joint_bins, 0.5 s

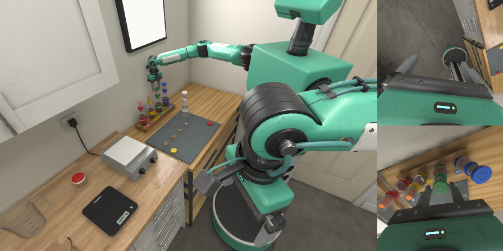R joints 64 74 -74 63 -92 78 -134, 543 -723 249, 0 0 -100, -84 -54 0, 48. L joints -24 127 29 95 123 -87 21, 542 448 589, 0 0 -100, 0 -100 0, 110. Torso joints 886. Base. Camera 689 583 932, -23 -74 -64, -95 30 -1

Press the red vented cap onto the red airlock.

131 129 129 131 127 132 129 130 128 128 128 128 128 128 128 255 128 128 128 128
